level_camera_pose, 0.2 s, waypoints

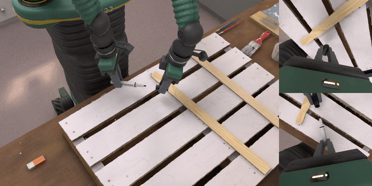R -50 813 672, 21 98 -3, -12 0 -99, 15. L 108 814 653, -21 98 3, -12 0 -99, 20. Camera 1004, 2 79 61, 100 -3 0
R487703418521598497488500401015 L527703413479598503488500401020

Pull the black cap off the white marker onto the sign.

R487705418521598497488500401000 L526709409480598503489500401000
